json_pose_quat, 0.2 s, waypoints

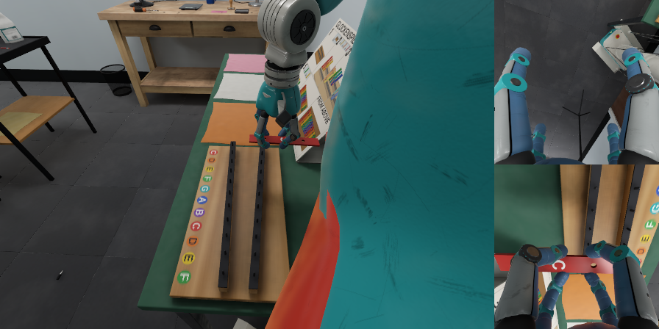R 249 -418 135, 0 -1 -100, 95 -30 1, 34, tips 0 -24 123, 24 0 123, 0 23 123, -23 0 123. L 485 271 508, 0 -1 -100, 0 -100 1, 126, tips 0 73 123, 73 0 123, 0 -73 123, -73 0 123. Base. Head -60 45. Camera 117 -71 423, 35 -61 -71, -87 -50 0
{"right": {"position": [0.249, -0.418, 0.135], "rotation": [0.004, 0.806, 0.592, 0.000], "gripper": 0.034, "thumb": [0.000, -0.024, 0.123], "index": [0.024, 0.000, 0.123], "middle": [0.000, 0.023, 0.123], "ring": [-0.023, 0.000, 0.123]}, "left": {"position": [0.485, 0.271, 0.508], "rotation": [0.004, 1.000, 0.001, -0.002], "gripper": 0.126, "thumb": [0.000, 0.073, 0.123], "index": [0.073, 0.000, 0.123], "middle": [0.000, -0.073, 0.123], "ring": [-0.073, 0.000, 0.123]}, "base": [0.000, 0.000, 0.000], "head": [-1.047, 0.784]}

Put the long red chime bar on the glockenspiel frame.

{"right": {"position": [0.320, -0.435, 0.139], "rotation": [0.005, 0.808, 0.589, 0.001], "gripper": 0.020, "thumb": [0.000, -0.020, 0.121], "index": [0.020, -0.001, 0.122], "middle": [0.001, 0.018, 0.121], "ring": [-0.018, -0.001, 0.122]}, "left": {"position": [0.485, 0.272, 0.508], "rotation": [0.004, 1.000, 0.007, 0.000]}, "head": [-1.047, 0.783]}
